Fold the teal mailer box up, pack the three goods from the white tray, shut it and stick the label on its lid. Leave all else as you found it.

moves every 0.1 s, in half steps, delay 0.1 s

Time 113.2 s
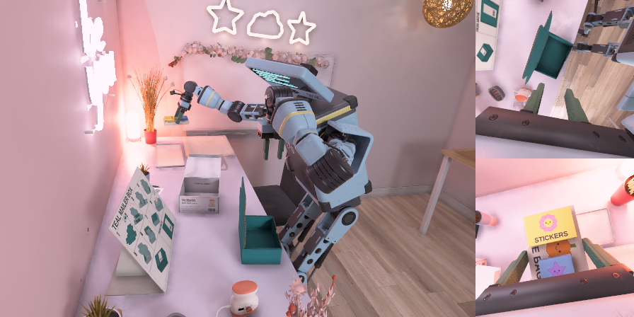C523 R418645710461591489475501597103e509622697 L539611507500600500597500524040e570592446

R500498500
hold
R507498489500496500500 L500504500
R526500462500484500500 L500522500e513502494
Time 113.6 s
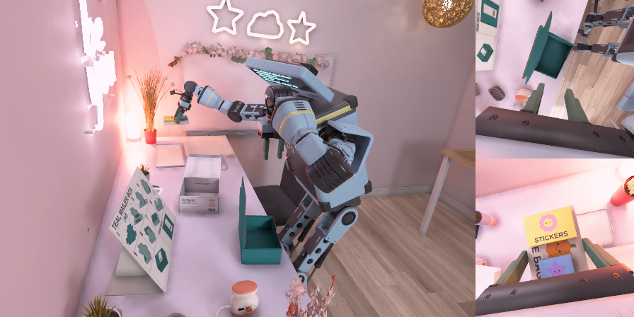C523 R418645710461591489474500597103e509622697 L539611507500600500597500524040e570591446

R546502433501472502500 L500538500e520502491
R559504414500464500500 L499548498501500502500e526506490
R567504407500460500500 L499554498e524510490
R566506403498460501500 L497556499e517516493
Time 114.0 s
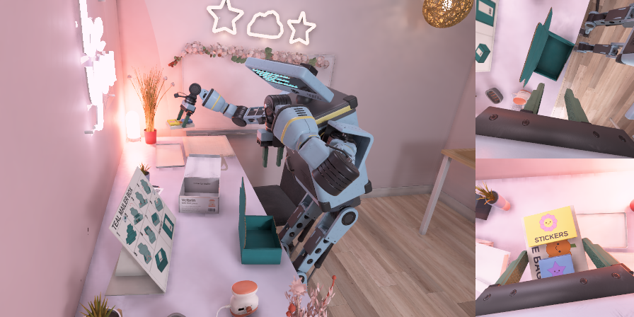C523 R428646695463591482455499589103e516630701 L539620507500600500597500524040e574592444

R568508403497460499500 L498556501
R566506403499458498500e529510520 L498556501
R568510403500458500500e526504521 L497558499
R568510403500458500500 L497556499
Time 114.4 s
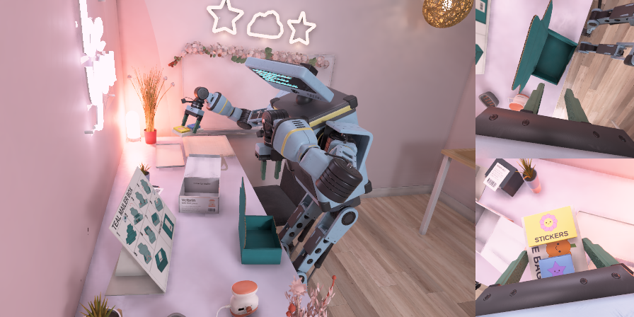C523 R442648674471591472430499572103e523636705 L538632507500600500597500524040e577597443

R566510403498458501500e511510503 L500554500
R563514402497458499500e508500506 L500556500
R566518403499460498500 L497556499
R566522403500460500500 L497556499
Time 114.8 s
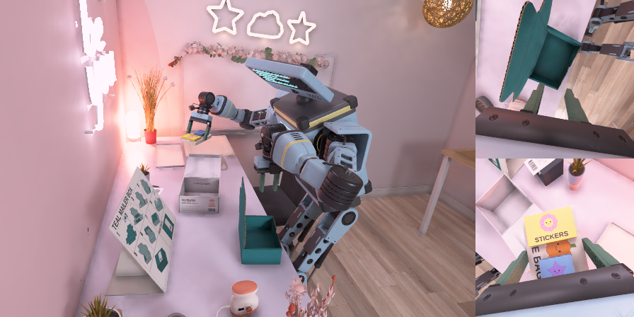C523 R457651654481591464412500547103e526637707 L538644507500600500597500524040e578602442

R564524404500458500500 L498552501
R564526404500458500500 L498542501
R564526406500460500500 L498528501
R562526406498460501500 L499514498
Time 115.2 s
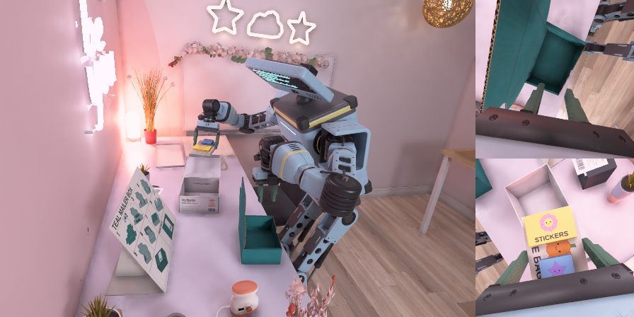C523 R471657633492592461402499519103e524642702 L538655507500600500597500524040e579607442

R562526406498460501500e476524459
R564528404500460500500e473514460
R558526412500462500500e471514457
R547520430500468500500
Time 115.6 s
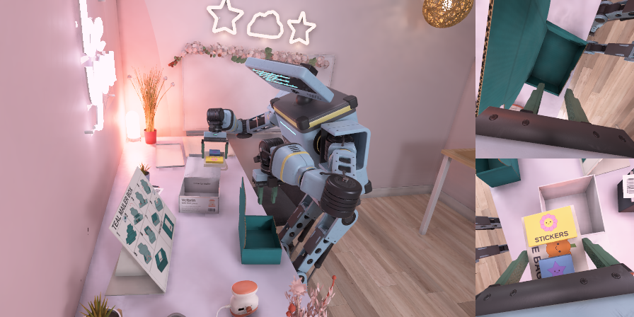C523 R484663613504592460401499489103e519647694 L538656506500600500597500524040e579608442

R533514452500480500500
R516504478500490500500
R504500494
hold
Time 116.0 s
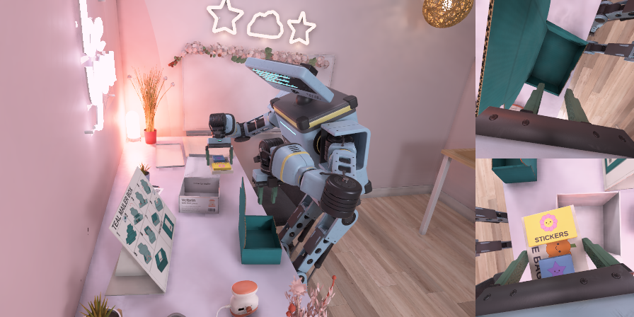C523 R490665604509592461403499476103e516650687 L538656506500600500597500524040e579608442

hold
hold
hold
L502500499
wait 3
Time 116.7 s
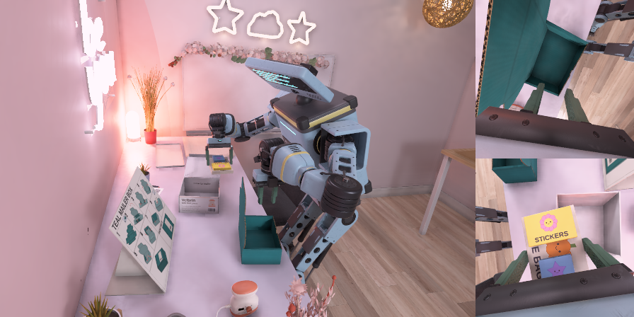C523 R490665604509592461403500476103e516650687 L538656506500600500597500524040e580608442

B499502499
B497505498
B494509497
B491514496
B489518494
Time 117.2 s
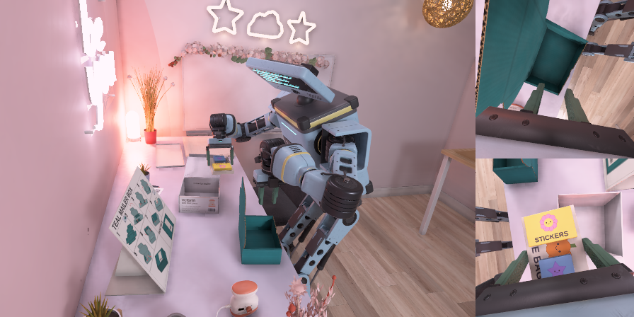C523 R491666604509591461403500476103e518650686 L539656505500600500597500523040e581608440

B486522493
B484525491
B482528490
B481531490
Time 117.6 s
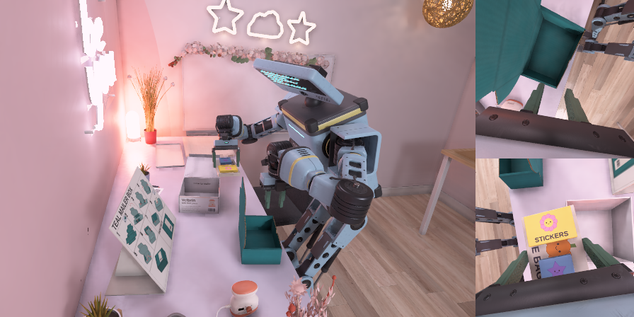C523 R500666598508591461402500478103e528650680 L545656499500600500598500521040e585608433

B479533489
B478535488
B477537487
B477538487
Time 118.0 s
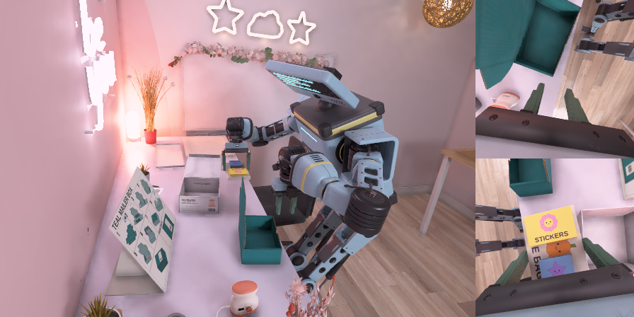C523 R512665590507592460402500482103e543650671 L554656489500600500598500518040e592608422

B476538487
B476539487
B476539487
B477537487
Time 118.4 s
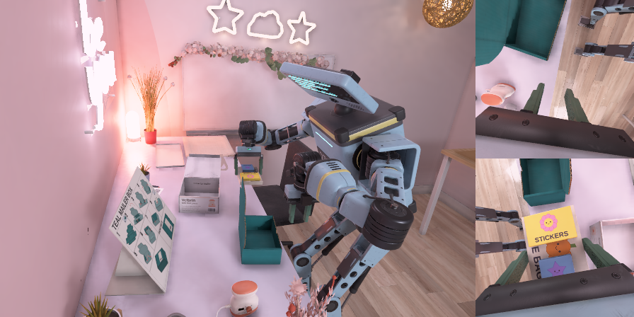C523 R526665580505591460401500486103e560650659 L564656477500600500599500514040e599608409

B478536488
B479534488
B480532489
B481529490
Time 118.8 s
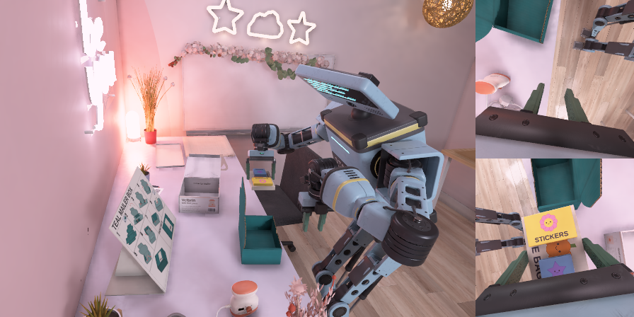C523 R539665569504592460401500489103e576650647 L573656466500600500599500510040e606608396

B483526491
B486523492
B488519494
B490515495
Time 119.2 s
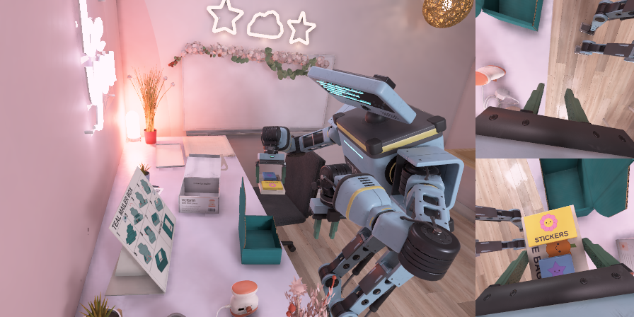C523 R549665561503592460400499492103e588650638 L580656457500600500600500508040e610608386

B493511496
B496507498
hold
hold
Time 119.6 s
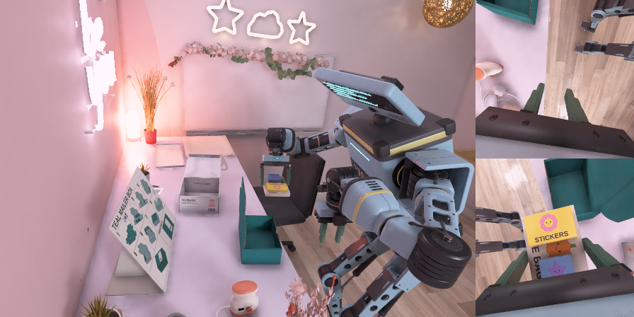C523 R553665557502592460400499493103e593650634 L583656453500600501600500507040e613608382

hold
hold
hold
R491508473
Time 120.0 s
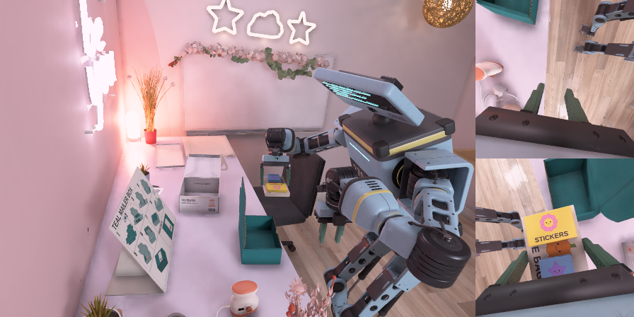C523 R553665558502592460400500493103e592650634 L583656453500600500600500507040e613608382

R482518445501500502500
R477524423
R473524416501502504500
R473526414
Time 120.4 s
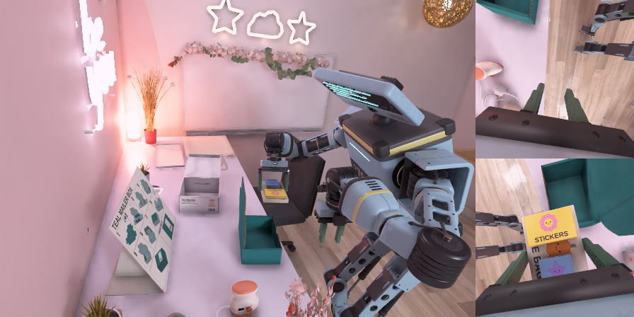C523 R550669548502592460400499493103e587653626 L583656453500600500600500507040e613608382

R473528414
R473530416499502503500
R473530416499502504500
R472534419
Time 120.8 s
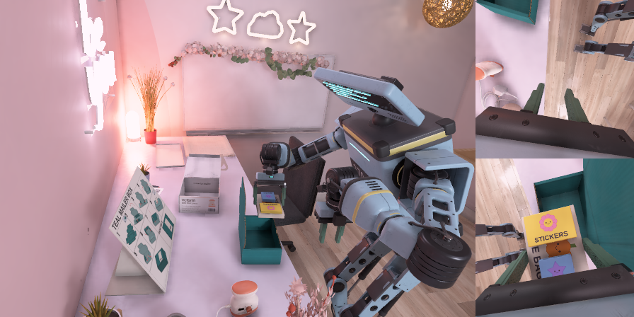C523 R544675529500592460400498494103e580656610 L583656453500600500600500507040e613608382

R472538425501500504500
R477542447
R484544469499502503500
R490542488
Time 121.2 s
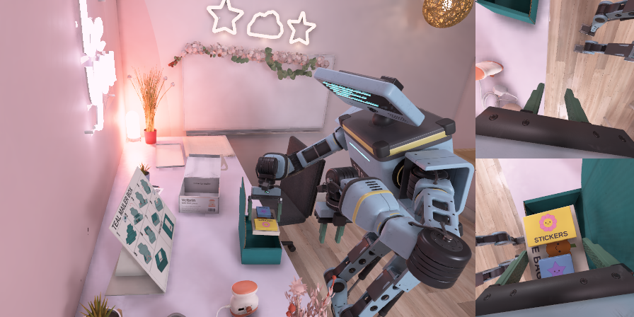C523 R538684514498592461400496494103e577658597 L583656453500600500600500507040e613608382

R497540497500500500500
R498538501499500498500
R498536501499500498500
R501524502
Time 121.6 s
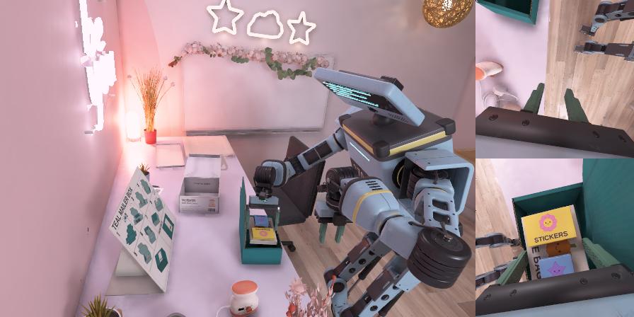C523 R537692512498592461400496495103e579660596 L583656453500600500600500507040e613608382

hold
hold
hold
hold
R492508496499498498500
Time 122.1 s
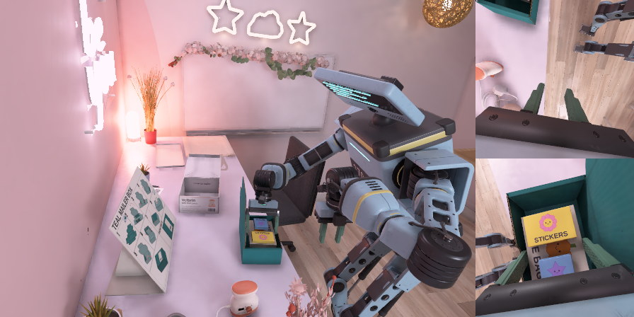C523 R537696512498592461400496495103e580661596 L583656453500600500600500507040e613608381

R487520492
R491534492501498497500
R497542497501500497500
R500544500
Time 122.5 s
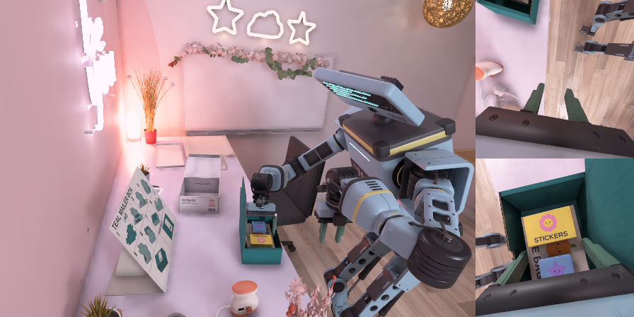C523 R535700511500592461400498494103e580662594 L583656453500600500600500507040e613608381

R500536500499500498500
R500520500
hold
hold
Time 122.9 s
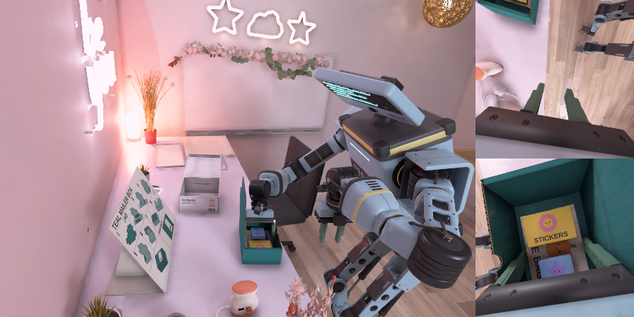C523 R535706511502592461400500494104e581663592 L583656453500600500600500507040e613608382

R500500500500500500500
hold
hold
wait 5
R500500500500500500510
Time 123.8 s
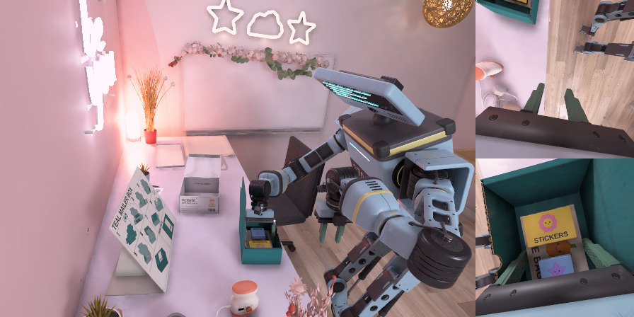C523 R535706511502592461400500494103e581663593 L583656453500600500600500507040e613608381

R500500500500500500505
hold
hold
R500492500
R500462500501500504500
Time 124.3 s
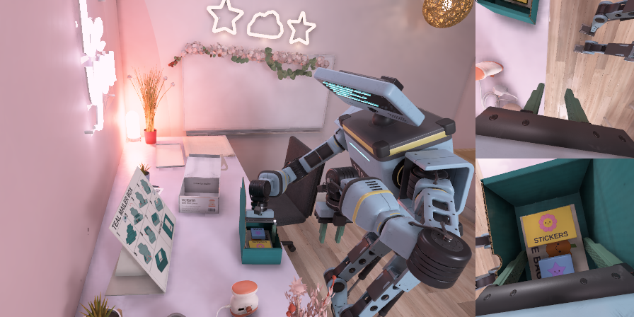C523 R535706511502592461400500494108e581663593 L583656453500600500600500507040e613608381

R501436502502500506500
R501436502499500504500
R500446500499500503500 L492500501503500501500
R502454499501500502500 L459500505515500501500
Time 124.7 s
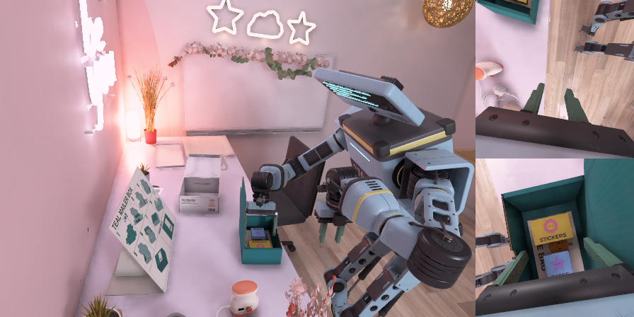C523 R535695511499592461400497494108e579661594 L583656453500600500600500507040e613608381

R501452504499500504500 L427500509528500502500
R507446523 L403498512536500501500
R510438545496500499483 L391498514543500503500
R504434570484500497500 L385498516545500504500
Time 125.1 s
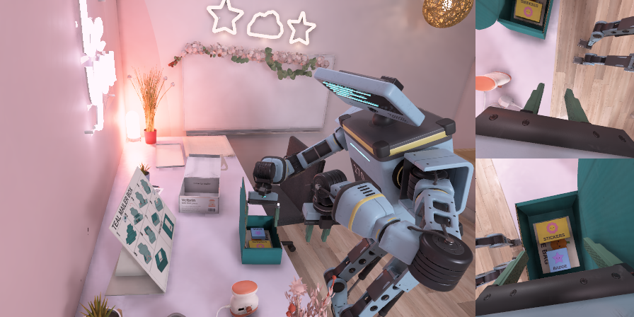C523 R536685513497592460400494494108e577658596 L569656454499598518600500507040e613610381

R496434587475498495468 L385498516544500505500e473518515
R491440595473498494500 L386498518544500505500e463520522
R485444597471498495482 L387500520544500505500e457526529
R479448597471500495500 L390504529545500502500
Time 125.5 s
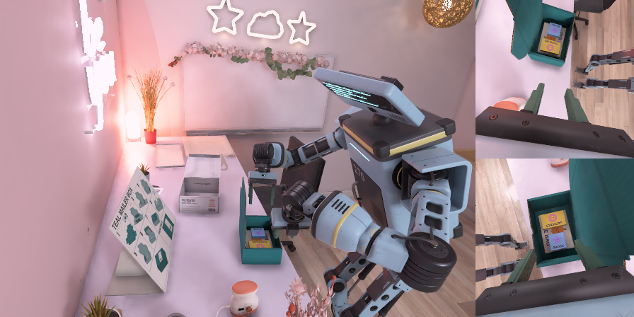C523 R536671530500585447400496494076e581656612 L544655458497587549600500507040e607614385

R467452593471500495500 L397506539543500503500
R438462575473498494500 L418506539535500504500
R412474553473498494500 L441506532527500504500
R397488527480500496500 L468504519
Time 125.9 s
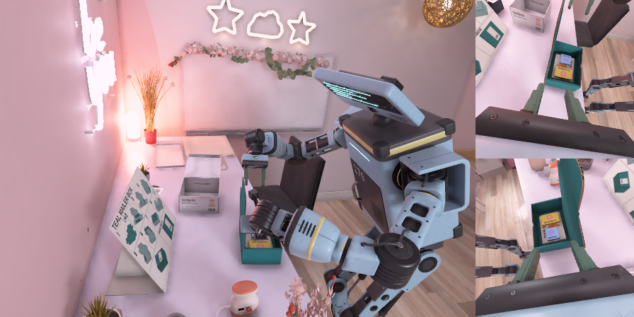C523 R527660550503572430400499494061e585653624 L523656465496569572600499506040e596622394

R396500508489500499500 L490502507504500501500
R411502499
R434504496 L502500499
R463504497
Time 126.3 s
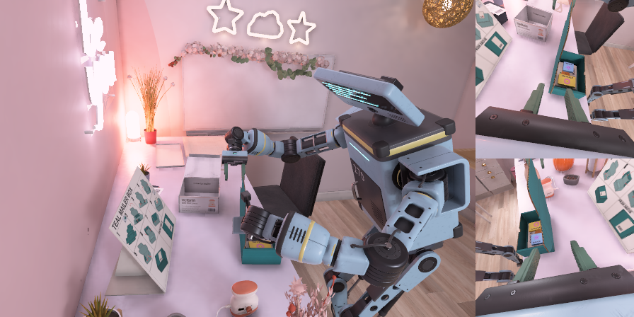C523 R506659553505564423400500493061e575646615 L519656467495564576600500506040e593624397

hold
hold
R502504499 L500502506500500500496
R499518492 L497512537
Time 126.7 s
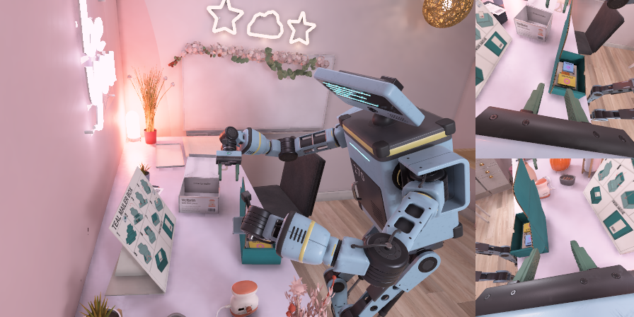C523 R502659553505564423400500494061e572643612 L519656467495564576600500506040e594625397

R499532484499502498500 L494524573500502500500
R500540479499502498500 L491528591e467512540
R502538479500502500500 L491528591500502500477e465510543
R502538479 L495526582500502500500e469512541
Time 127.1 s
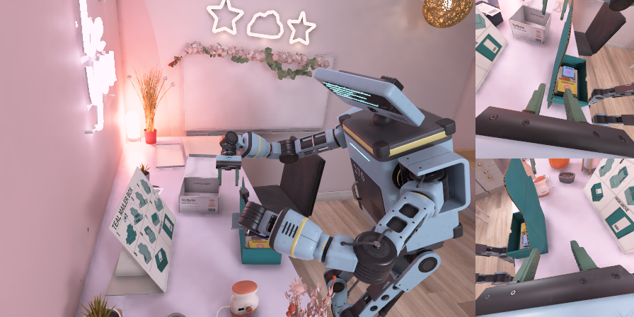C523 R502665550504564423400500495061e572646610 L518660480496564577600500505036e589627403

R502538480502502499500 L497526568e476514535
R498520488 L498512540
R501508496
hold
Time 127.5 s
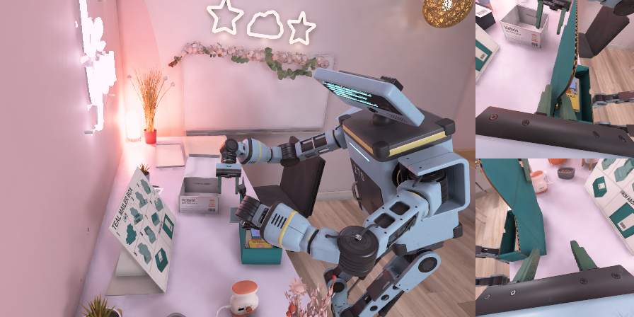C523 R502672546504565424400500496061e573649608 L517665494497564577600500504013e584629410

L500500500500500500487
hold
hold
hold
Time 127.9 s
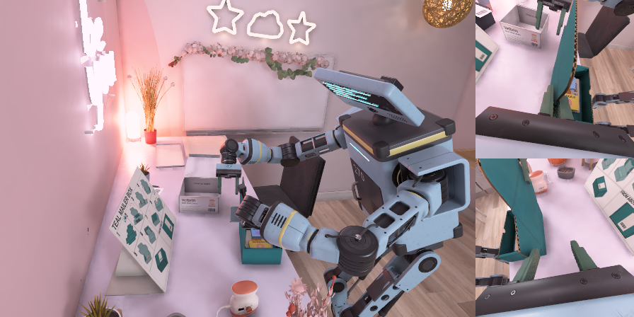C523 R502672546503565424400500496061e573649608 L517665494497564577600500504003e584629410

hold
hold
R504500501
R528500502
R552500504
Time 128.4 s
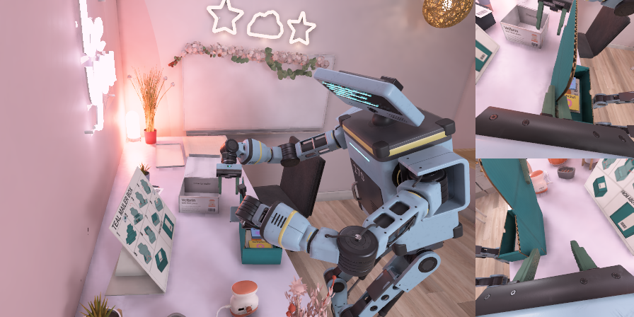C523 R503672546503565424400500496061e574649608 L517665494497564577600500504003e584629410

R560498498
R556496486498500501504 L499500498
R545494469
R535494457
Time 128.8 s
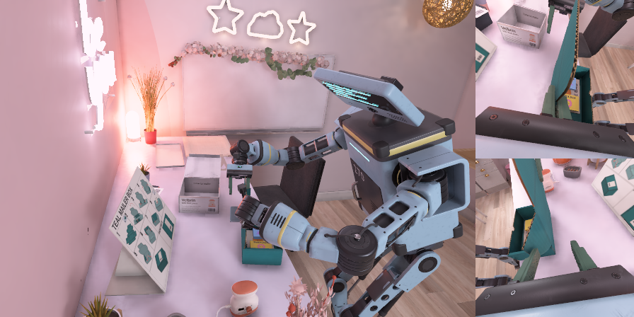C523 R515672545502564424400500497064e582656614 L518665494499564577600499502003e583629410

R521492449499498498496
R512492446499498498480
R502490447
R496492455500500500476
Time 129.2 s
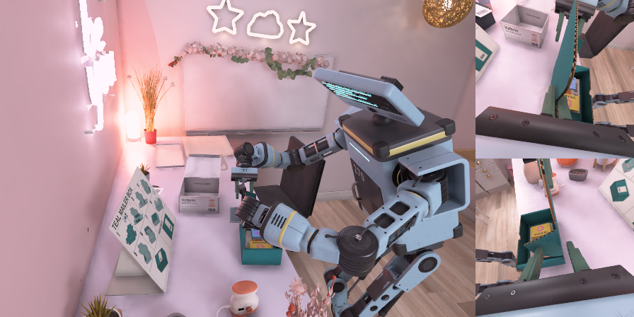C523 R519670534504564424400500495044e582658611 L517665494497564577600500504003e584629410

R495496464
R492496475500502500469
R491498486
R492500494
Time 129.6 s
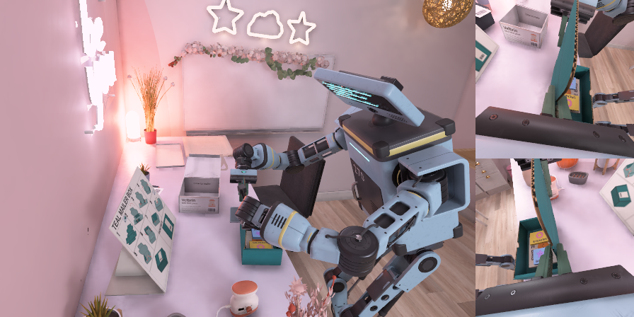C523 R517669528503565424400500496006e579657606 L517665494498564577600500503003e584629410

hold
hold
hold
L502500506500498500515
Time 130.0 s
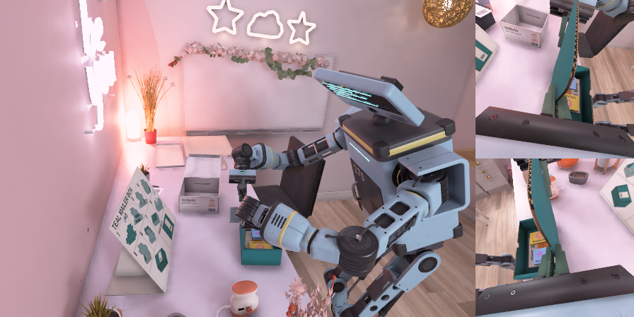C523 R517669528504565424400501495005e578657606 L517665493497564577600500503003e584629410

hold
hold
hold
L500484479500500500515
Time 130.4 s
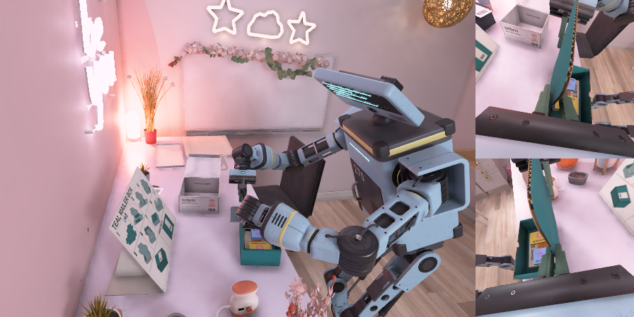C523 R517669527503565424400500496005e578657605 L517665494497564576600500504018e584629410

L499458446
L491442421500500500517
L477450415
L458480427502500499514
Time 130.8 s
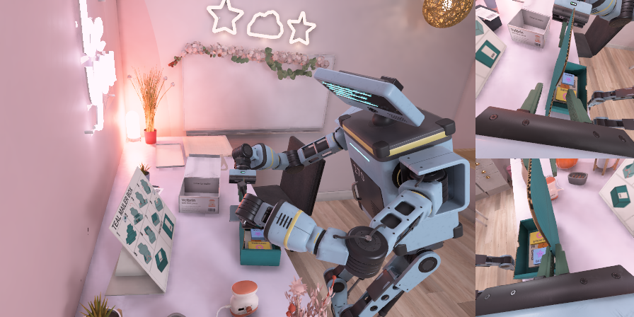C523 R517669527503565424400500496005e578657605 L516656482497564576600500504048e586626405

R498500501 L437522449e471496534
L445562472
L470590491
L508584499498500501500
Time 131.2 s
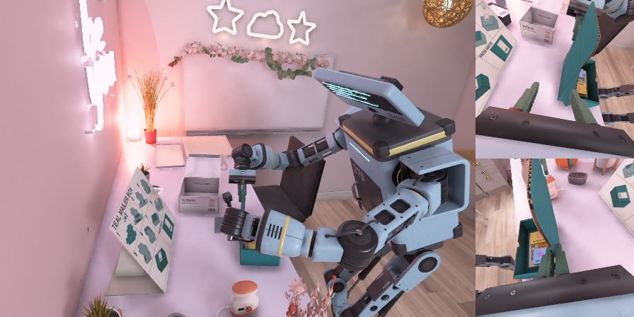C523 R517669527503565424400500496005e578657605 L505663472497564577600500504060e582625410

L542542501
L558506503
L559498513500500500503e538500454
L550496526499502498504
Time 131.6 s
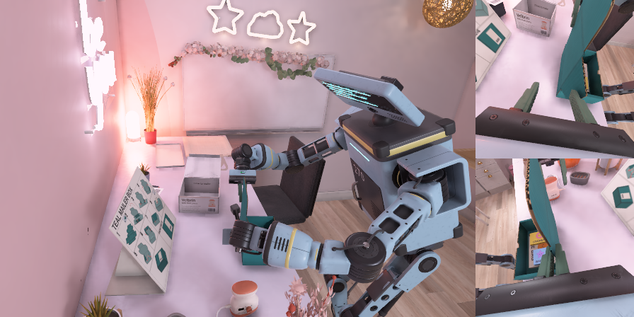C523 R517669527505565424400500494005e578657605 L513671473496564577600501505060e587631407

L540496540499502498500
L527496550500502500497
L514494558
L504490558499500498484
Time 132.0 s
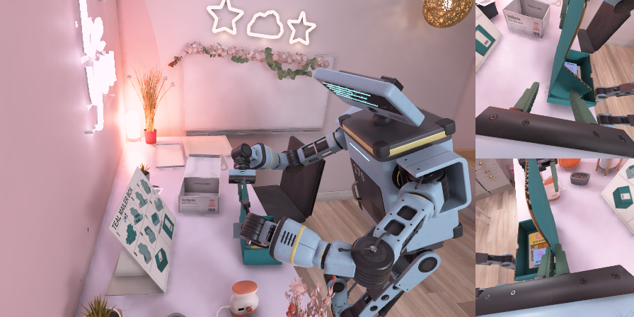C523 R517669527505564424400501494006e578656605 L520670481496564576600501504060e591631403

L498490553
L493492542502500499476
L491496530e483494518
L491496518500500500490e487492513
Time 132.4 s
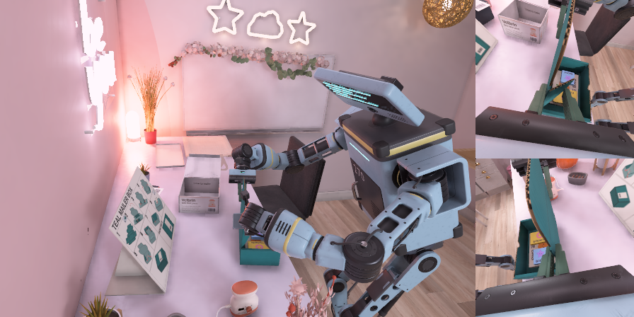C523 R517669528504565424400500495005e578657606 L519669491497564577600500504025e587632407

L492498509500500500490
L492500502500500500478
L496500501
hold
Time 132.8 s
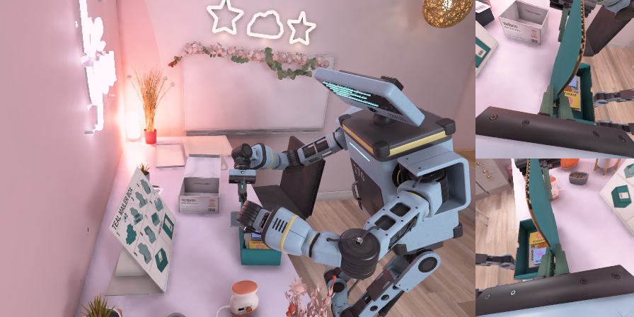C523 R517669528504565424400500495005e578657605 L518668492497565576600500503007e585631409

hold
R499500498498502501513
hold
hold
R500500500
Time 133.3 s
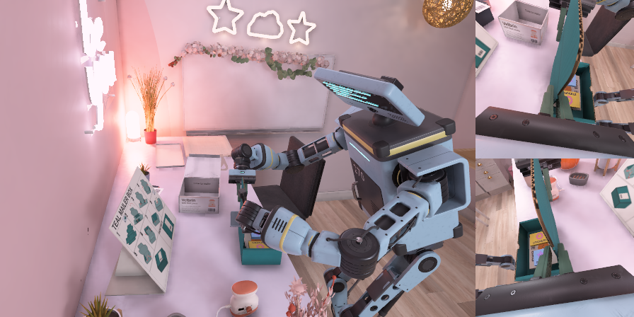C523 R517669527504564423400500495019e578657605 L518668492497565576600500504006e585631409

R501500504501502502520
R507496517
R514490531500500500520
R509478556
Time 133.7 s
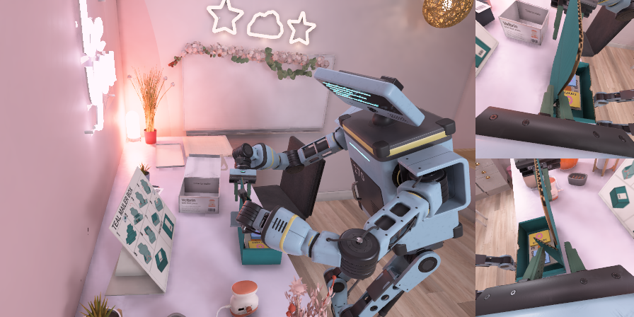C523 R517669529503564423400500496038e579657607 L518669492497564576600500504006e585631409

R499462570502500499500
R474436557513500500500
R450418527525500500500
R434426479544500501500
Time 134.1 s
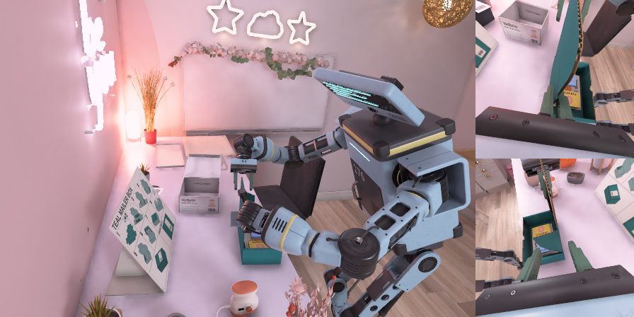C523 R516660541503567426400500496052e578652614 L518668493497565576600500504006e585631409

R436446437559500502503
R457468405568500503500
R480486391568500503500
R495498401558500504500
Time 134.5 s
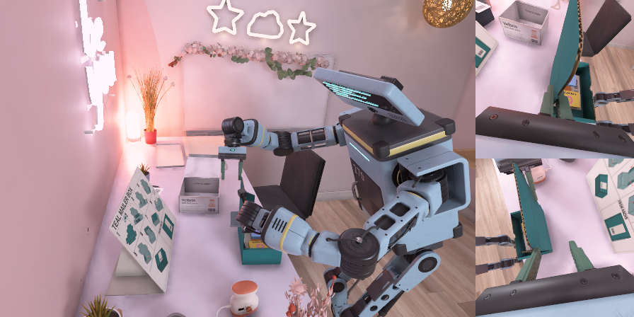C523 R504648530502590457400501496055e561628594 L518668492497565576600500504006e585631409

R503502417547500504500
R505506429543500503500
R519498448532500502500
R541492476e501498491
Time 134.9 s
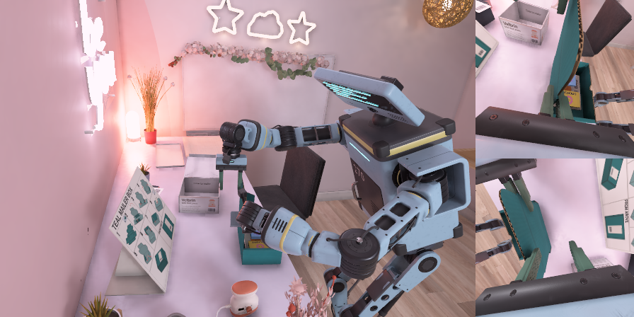C523 R503648512501600494400501495055e559612565 L518668492497565576600500504006e585631409

R552500500e490520547
R556514505e490520556
R551528501e496518545
R541544497e496518535
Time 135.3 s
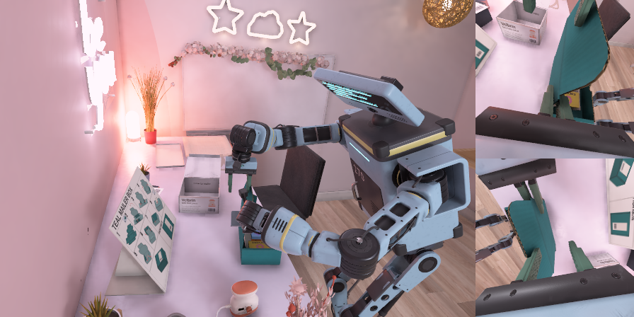C523 R513648510499600500400499496054e558613569 L518669493498565576600501502007e585631409

R525554498e499520523
R508556499499500498500e503524510 L495498497501496497511
R499542498e503520501
R499524498 L497498499
